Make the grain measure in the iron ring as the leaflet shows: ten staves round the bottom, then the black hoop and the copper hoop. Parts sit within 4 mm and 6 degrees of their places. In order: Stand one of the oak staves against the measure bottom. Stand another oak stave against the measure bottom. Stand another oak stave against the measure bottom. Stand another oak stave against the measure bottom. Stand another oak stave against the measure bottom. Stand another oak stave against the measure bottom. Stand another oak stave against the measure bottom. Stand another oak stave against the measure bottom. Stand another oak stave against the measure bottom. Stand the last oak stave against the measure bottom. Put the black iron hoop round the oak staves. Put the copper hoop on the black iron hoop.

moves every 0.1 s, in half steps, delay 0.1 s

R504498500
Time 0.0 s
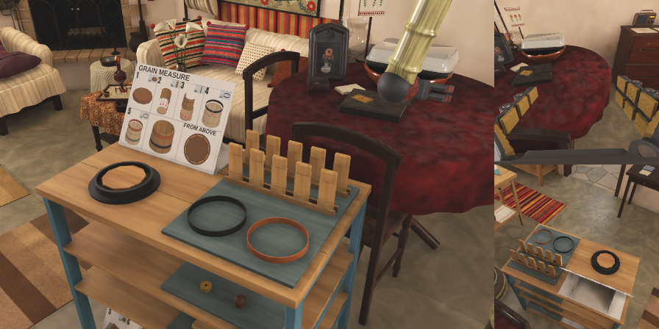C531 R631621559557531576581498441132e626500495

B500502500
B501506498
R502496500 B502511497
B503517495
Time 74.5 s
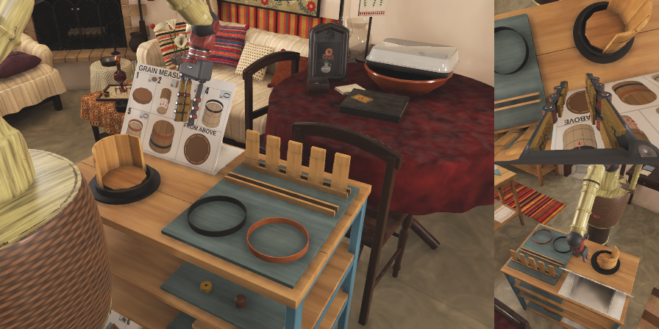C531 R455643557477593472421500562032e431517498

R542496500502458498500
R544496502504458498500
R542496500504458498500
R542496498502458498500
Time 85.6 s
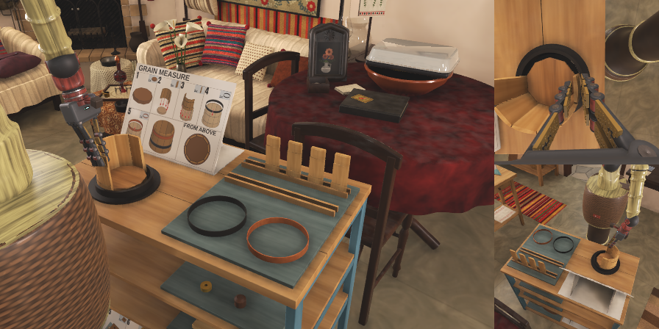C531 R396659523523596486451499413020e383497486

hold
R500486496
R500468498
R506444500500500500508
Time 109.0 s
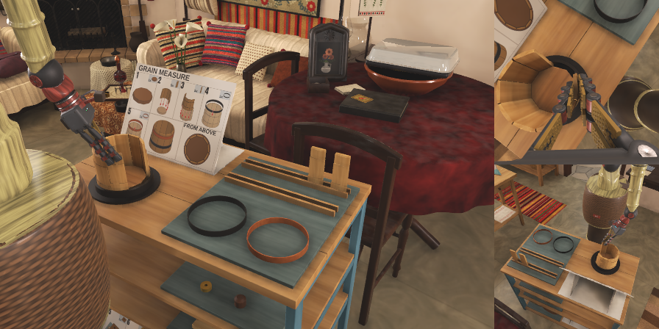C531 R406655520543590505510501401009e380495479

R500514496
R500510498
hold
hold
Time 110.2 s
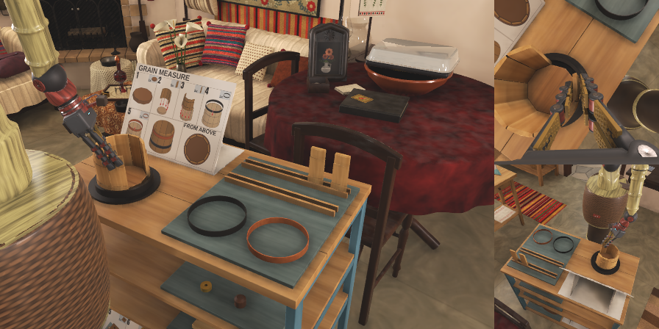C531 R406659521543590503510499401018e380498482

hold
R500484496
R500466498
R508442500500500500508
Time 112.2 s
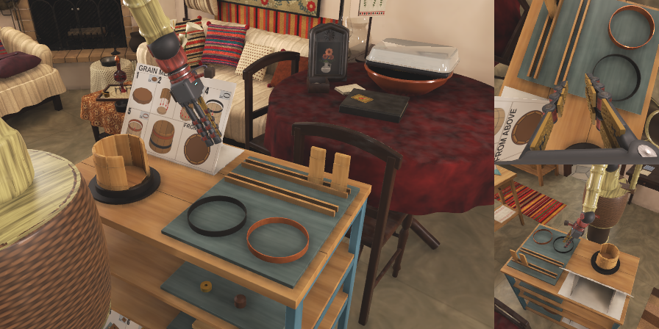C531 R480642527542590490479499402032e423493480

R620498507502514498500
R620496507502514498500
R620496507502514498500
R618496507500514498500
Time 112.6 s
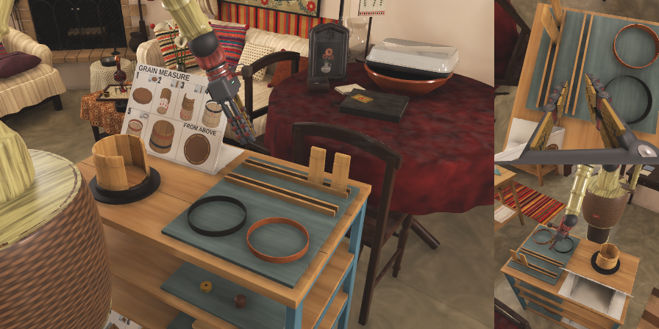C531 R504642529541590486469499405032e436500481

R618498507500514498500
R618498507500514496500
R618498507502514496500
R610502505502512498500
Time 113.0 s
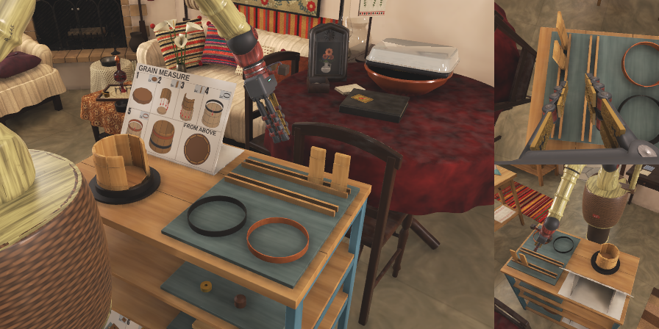C531 R528642531539590482460499408032e449510483

R598508506502512498500
R572514503500512498500
R542518502500510496500
R516514501
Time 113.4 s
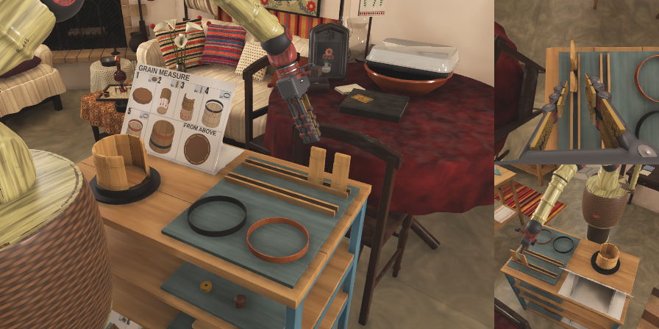C531 R548644532537590478452499412032e459523484

R502506500502502498500
hold
R496496498
hold
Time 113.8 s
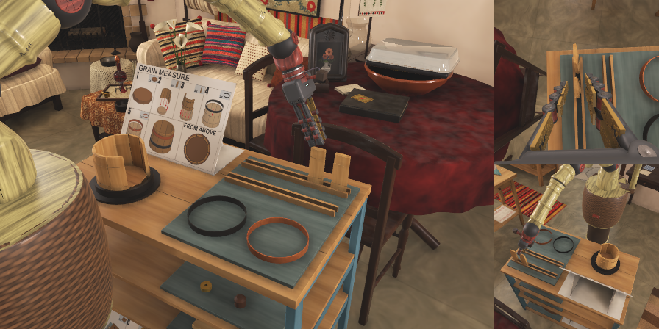C531 R551647533538590478449500414032e461527484

hold
hold
hold
R494494500
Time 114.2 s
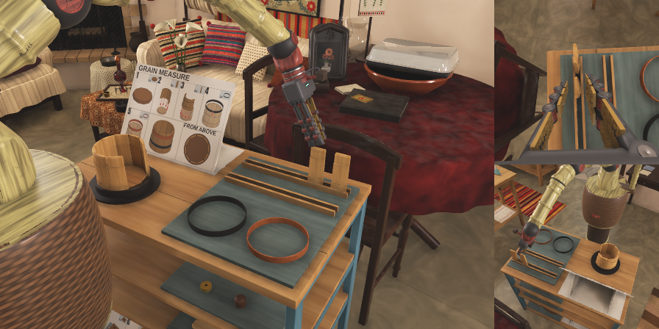C531 R551647533538590478449500414032e461527484

hold
hold
R498496498
hold
R498498498
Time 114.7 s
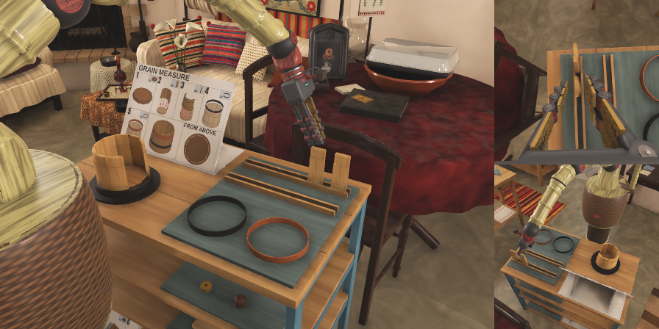C531 R550647533538590478449500414032e461527485

R498510498
R498524498
R498540496498500500500
R500544498498498500488
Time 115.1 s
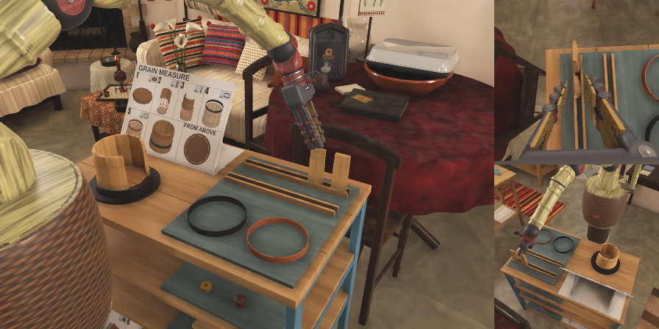C531 R550650533538590478449500414032e461529485

R498538498
R498522498
R496506498
hold
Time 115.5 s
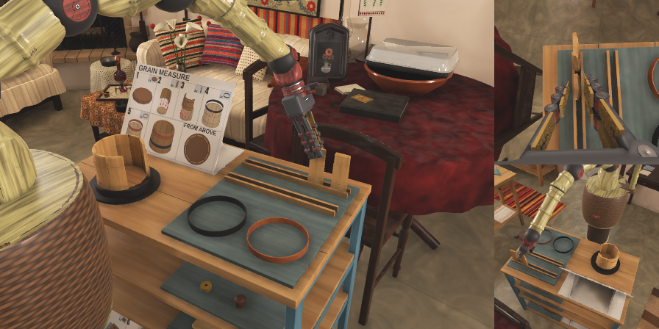C531 R551658533538590477450499413023e462535486

hold
R498496498500500500480
hold
hold
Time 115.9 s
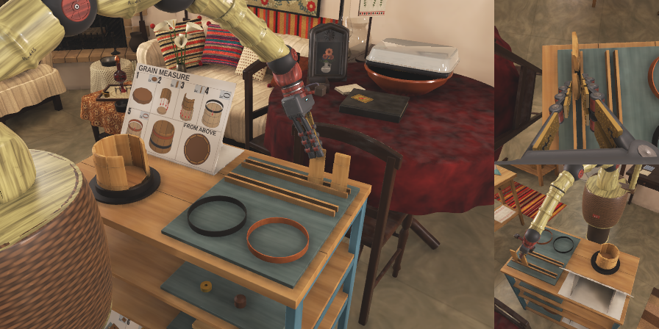C531 R551658533538590477450499413013e463535486

hold
hold
hold
R496492498
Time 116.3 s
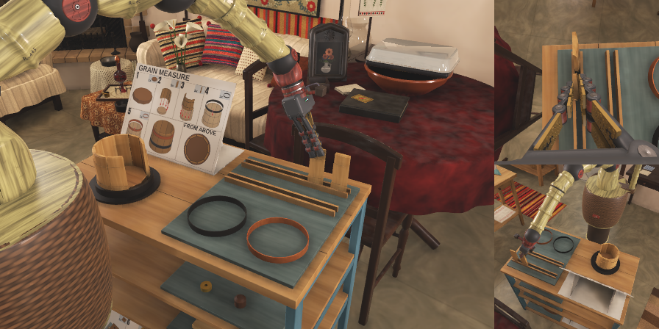C531 R551658533537590477450499413009e463535486

R496474500
R494452498
R478430497502494500500
R456424492502486500500
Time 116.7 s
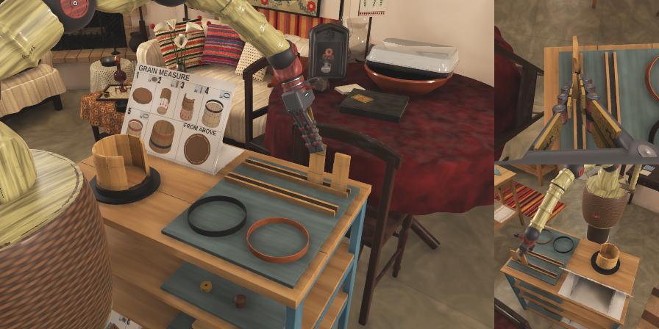C531 R550652533538590477450499413009e462532486

R428438491504474502500
R405462488504464504500
R393486487504460504500
R393496489504460504500
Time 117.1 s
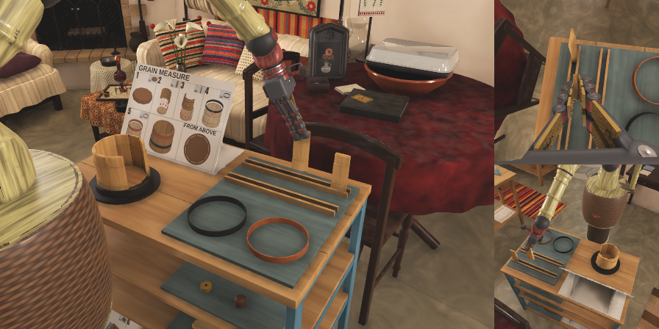C531 R535642531541591488469502405009e454512481

R395500489502460504500
R395500489502458506500
R395498487504458506500
R395498485504458506500
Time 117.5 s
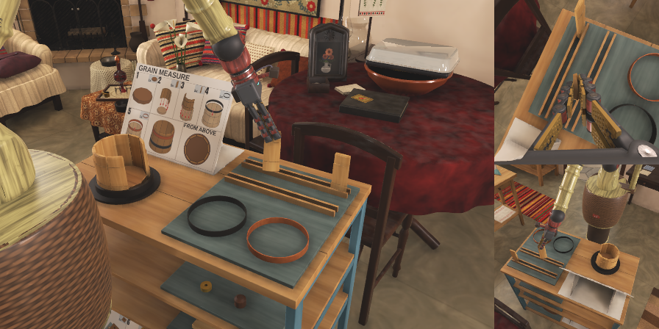C531 R515643529540592502497504400009e443500476

R395500485504458504500
R395500487502458504500
R395500487502458504500
R395500489502458504500
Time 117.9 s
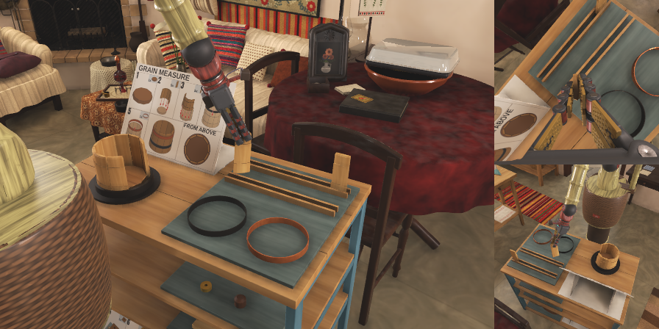C531 R494643526535592516525507404009e434492470

R395502487504458504500
R395502487504458502500
R395500485504458502500
R395500485504458502500
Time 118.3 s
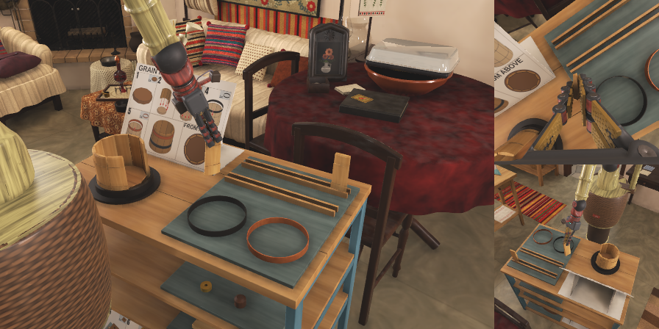C531 R473643524528592527552509415009e424489462

R397500487504458504500
R397502489504458502500
R397502491506458502500
R398502495506458502500
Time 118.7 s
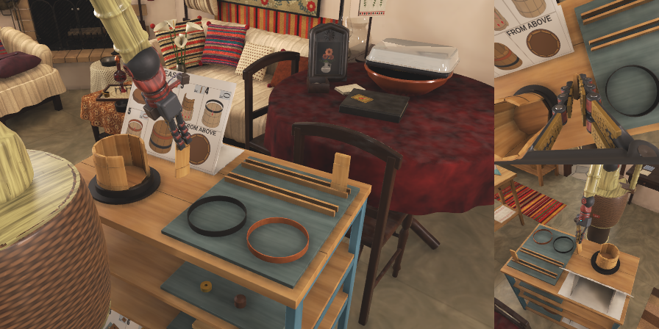C531 R452644522518591536574512433009e414489453

R398506501506458504500
R404510512506458504500
R425520531506456504500
R450524548506458504500
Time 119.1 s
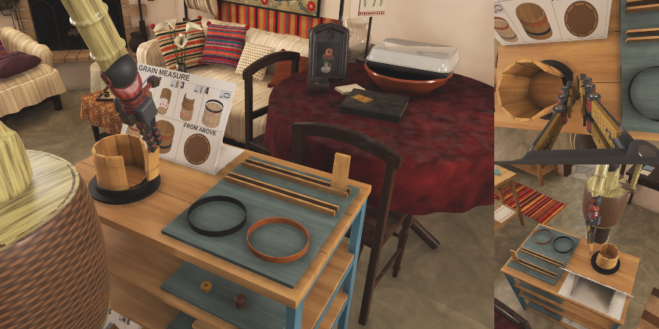C531 R432646523506590543589515458009e406491448

R478522547504466504500
R496514534504476502500
R503504516504486500500
hold
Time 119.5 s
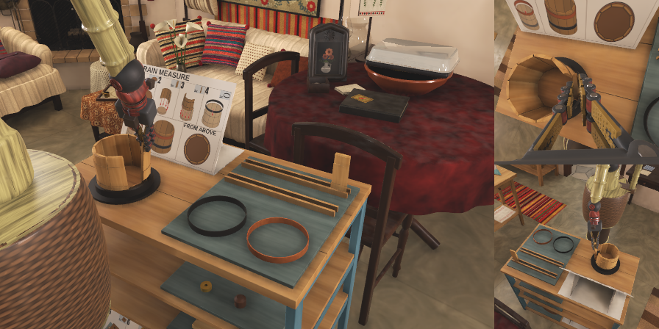C531 R428650531494589545596517478009e409495455

hold
hold
hold
hold
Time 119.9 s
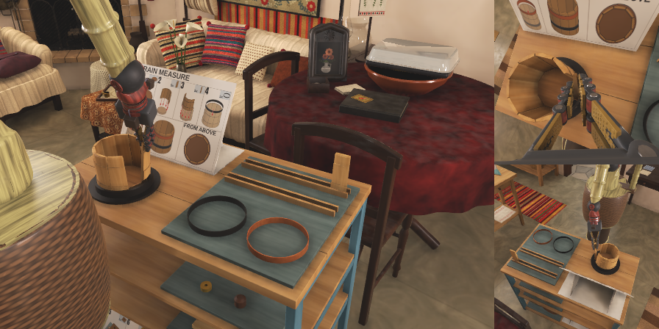C531 R427650531494588546596517480009e409496455

R504498498
R506498496
hold
hold
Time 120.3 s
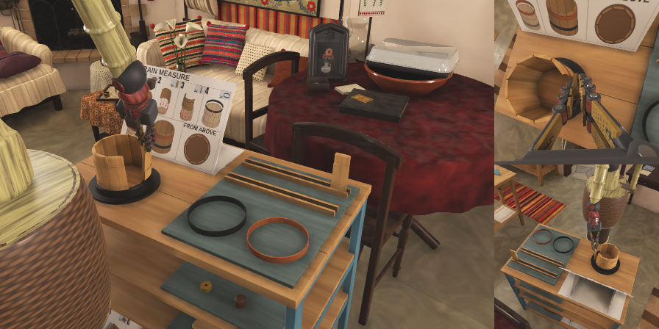C531 R428650531494589546596517479009e410496455

hold
R496498502
R490502504
R488508505
R490512500
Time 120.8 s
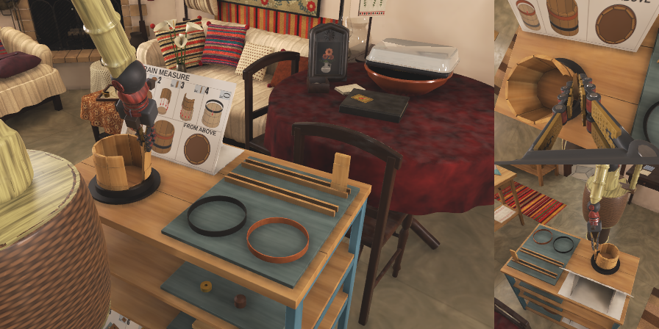C531 R427651532494589546596517480009e409497456

R496512498
R500508498
R502504496500502498500
R502500496500502496500
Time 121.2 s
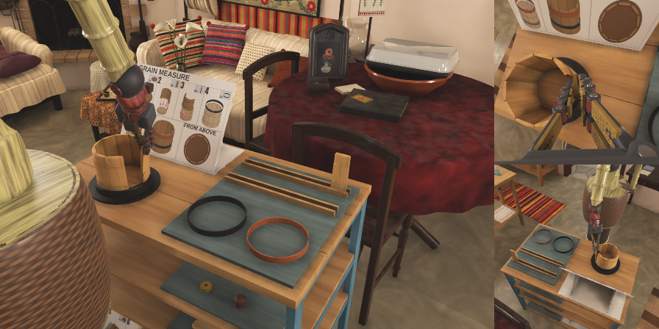C531 R426654533494589546596517479009e409499457

R492498500497500486500
R480498503495500478500
R476502503495500476500
R480506501497500482500
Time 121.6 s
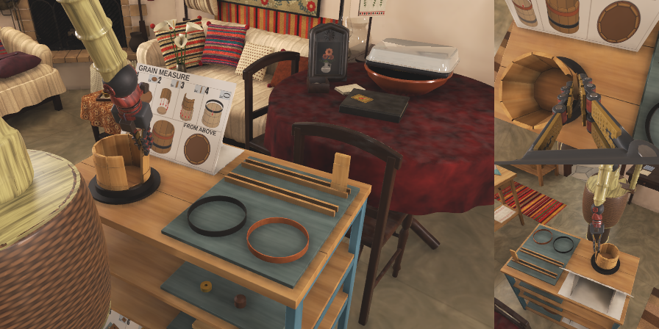C531 R425654533502590544597509479009e404500455

R490514498500500490500
R496518498
R500516498
R500510498
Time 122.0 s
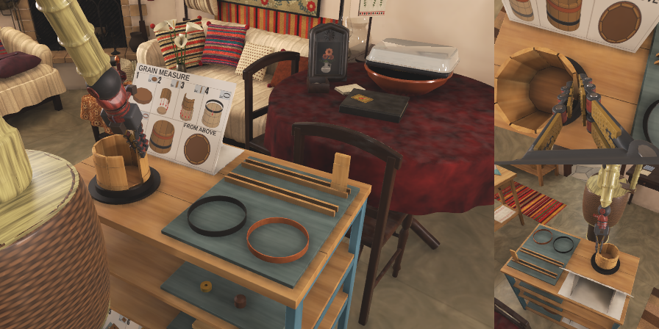C531 R422657534510590543598499479009e399506451

hold
R498504494
hold
hold
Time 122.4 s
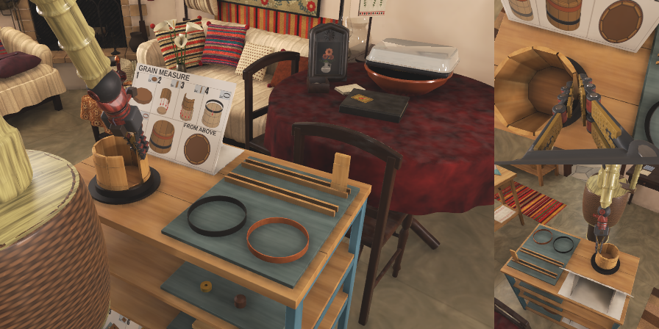C531 R422658534510590543598500479009e399507451

hold
R500504496498500500515
hold
hold
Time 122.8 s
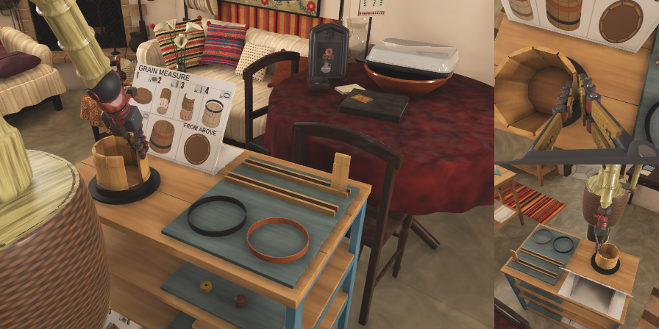C531 R422658534510590543598499479009e399507451

hold
hold
hold
R500486494
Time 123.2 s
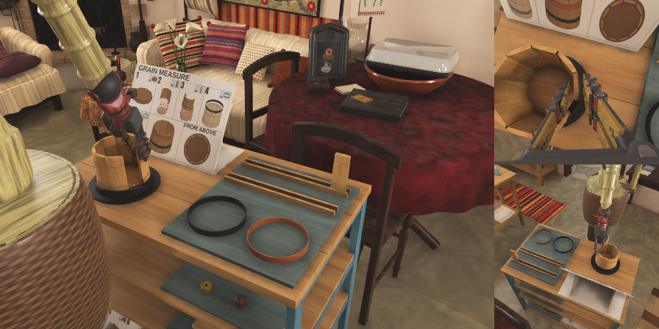C531 R422659534510590542598499479024e399507452

R500468496
R506444498502504500508
R516424497502510500500
R540426494500520502500
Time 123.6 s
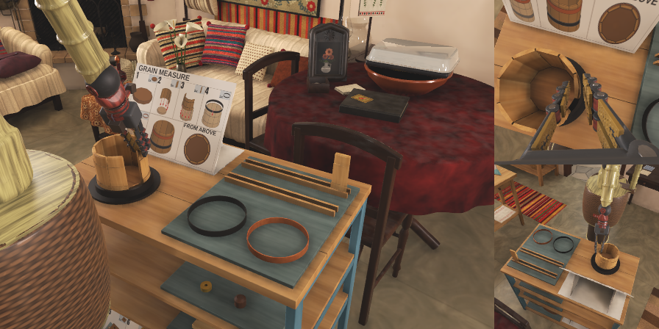C531 R422654534511590543597499478024e399503451

R572442493500528502500
R600468491498536500500
R612486491498540500500
R612494489500540500500
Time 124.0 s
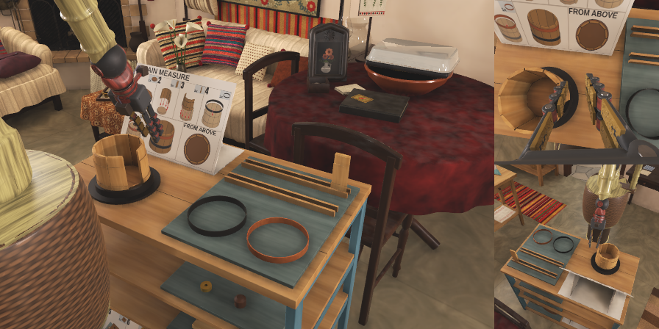C531 R434643533517590541592500461032e402492451

R614496487500540498500
R612494487500540498500
R612496487500540498500
R614496489500540498500
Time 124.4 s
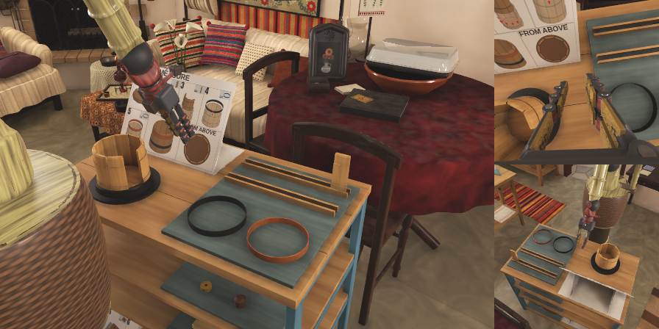C531 R456642531527590534578500438032e410492456

R616498489500540498500e547520526
R616496491500540498500e547522526
R614496489500540498500
R614494489500540498500
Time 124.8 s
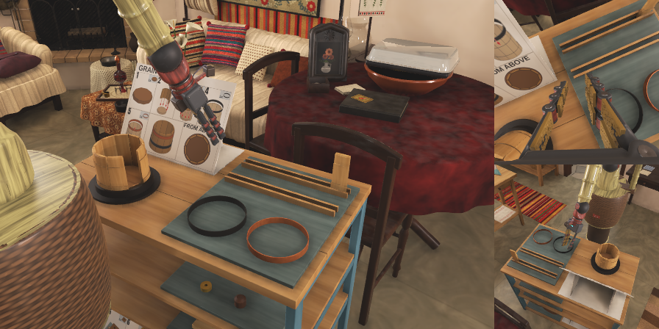C531 R479643530535590525559500419032e420495460

R614496489500540498500
R614496489500540498500
R614496489500540498500
R614496489500540498500
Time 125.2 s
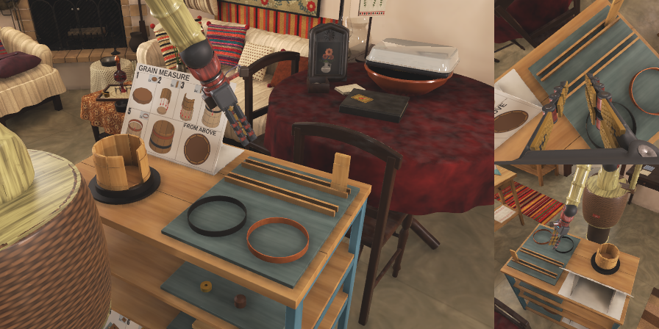C531 R501642528541590515535500406032e431498465

R614496489500540498500
R612494491502540498500
R612496491500540498500
R614496489500540496500
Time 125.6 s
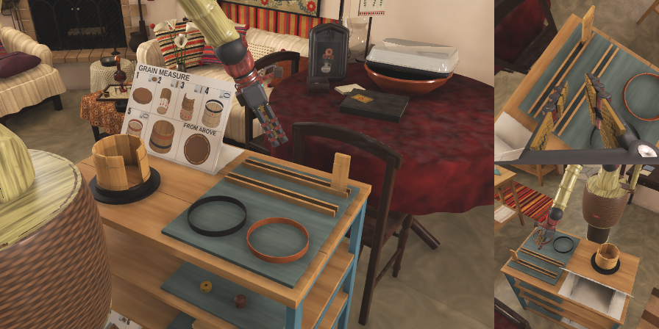C531 R523642526543590503508500400032e442505469

R612496491500540496500
R612496489500540498500
R612496491500538498500
R604504489500538498500
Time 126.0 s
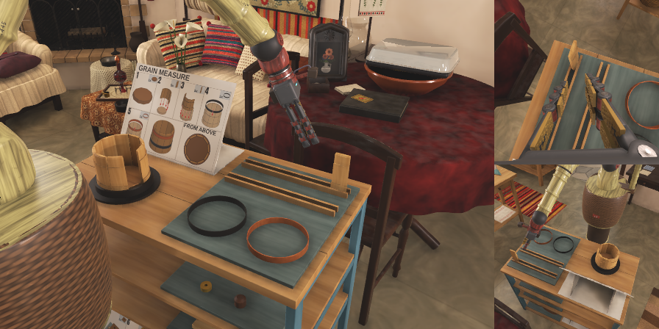C531 R546642525543590490480499402032e454516473

R590510492500538496500
R564514493500534496500
R536516498502526496500
R512510499502516498500
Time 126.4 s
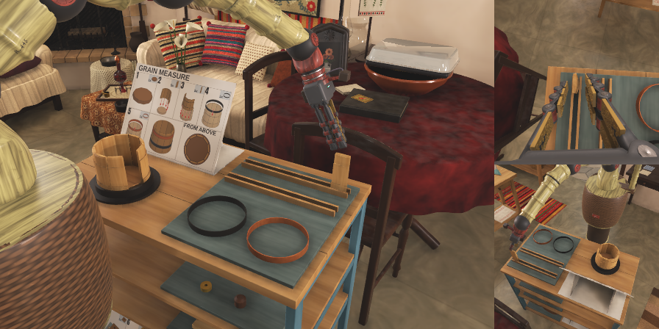C531 R565645524539590479456498410032e466533477

R500502498500508498500
hold
hold
hold
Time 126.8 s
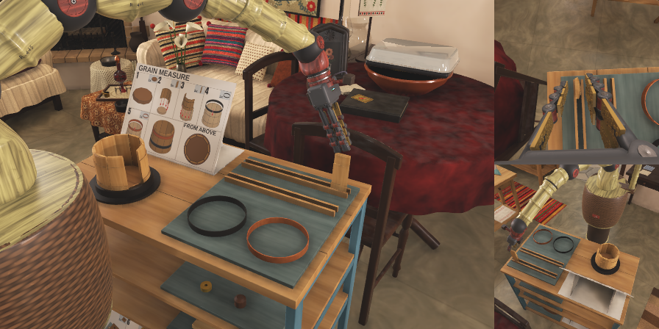C531 R567647524538590476449499414032e467538478

R498498498
hold
R494496498
R492494496
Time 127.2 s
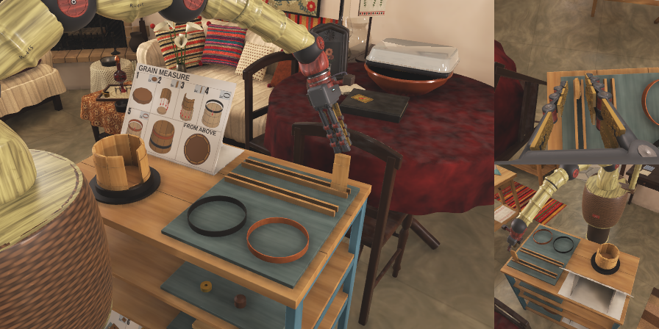C531 R567647524538589476449499414032e467538478

hold
hold
R496496498
hold
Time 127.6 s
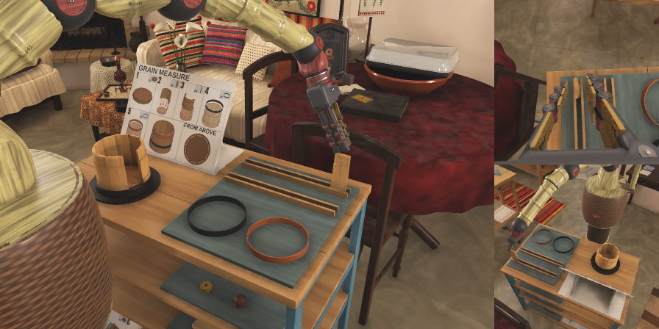C531 R566647523538589476449499414032e467538478

hold
R496504498
R496518498
R496534500
R496544500500500498488
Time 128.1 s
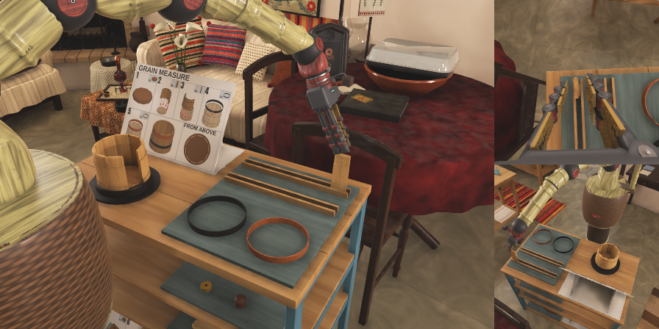C531 R566649523538589476449499414032e467539478

R496540500
R496526500
R496508500
hold
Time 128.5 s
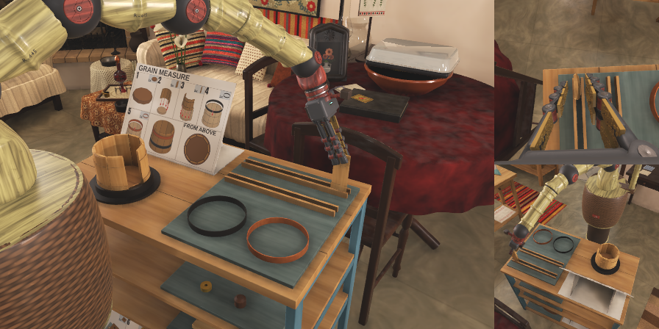C531 R566657524538589476449499414032e468545479

hold
R498494498500500500479
Re500528502
hold
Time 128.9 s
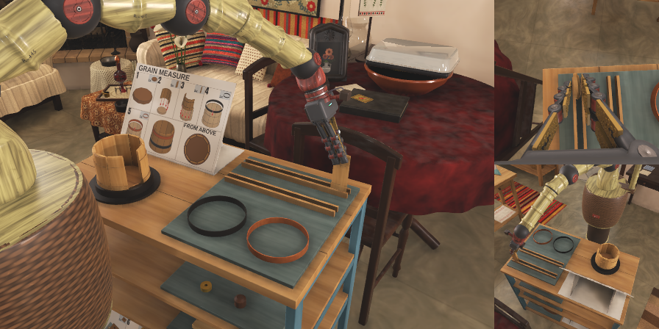C531 R566657524539589476449499414016e468545479

hold
hold
hold
hold
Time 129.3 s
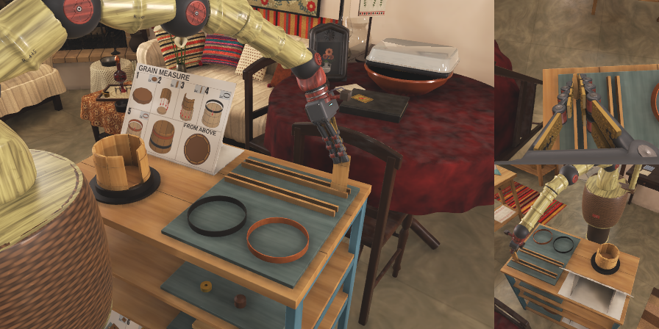C531 R566658524539589476449499414009e468546479

R496480498
R494460498
R482434497502498500500
R460422494502492500500
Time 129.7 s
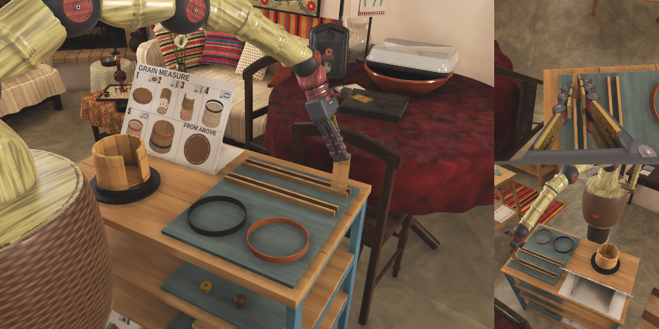C531 R566655524539589476449499414009e468543479

R430432493502484500500
R399458489502478500500
R381484487502474500500
R379496487502472500500
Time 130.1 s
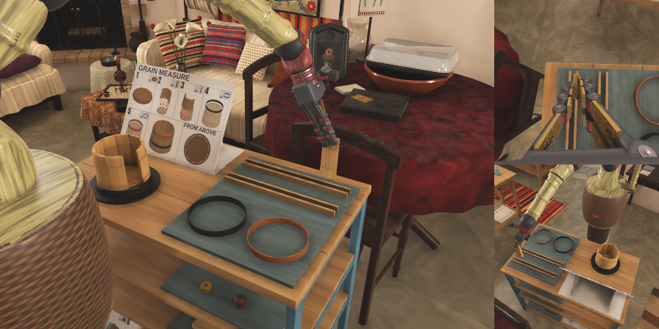C531 R554643522541589482458502409009e459523475

R379500489502472500500
R381504487502474500500
R379502487502474502500
R379502485502472502500
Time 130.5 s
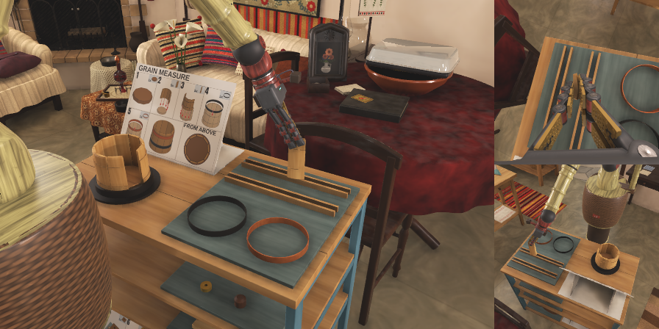C531 R530643520545589493477504403009e445509470

R379502487504472502500e445462480
R379502485504472502500e445468478
R381502487504472502500
R381504485502472502500
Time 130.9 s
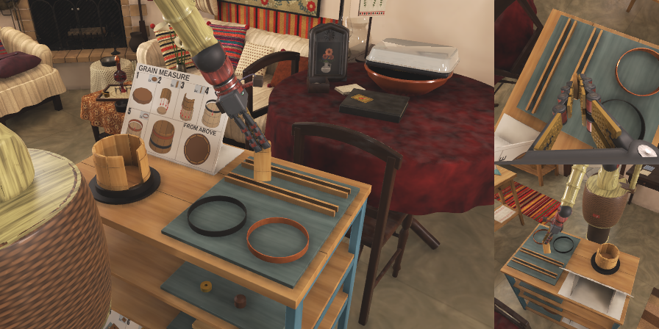C531 R507644517546589504496507400009e432500464

R381502487504472502500
R381502487504472502500
R381502485504472502500
R383502487504472502500
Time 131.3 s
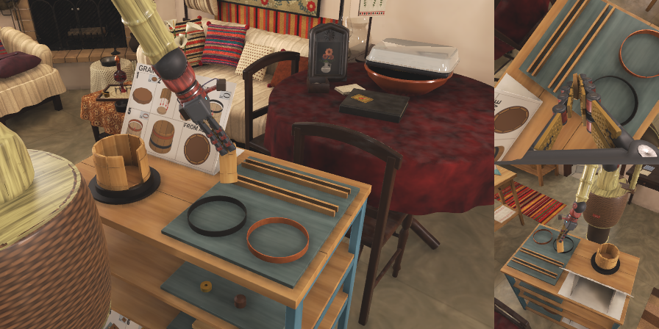C531 R483645515544589515515509402009e418497455

R383502487502472502500
R383502487502472504500
R383504487504472504500
R383504491504472504500e456498462
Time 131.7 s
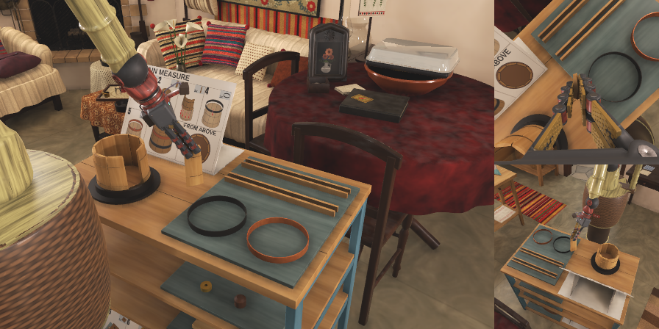C531 R459645512540588525534511406009e405496444

R384506497504472504500e463498476
R384508505502470504500e469496489
R395514515502470504500e476506497
R411512526504470504500e482506507
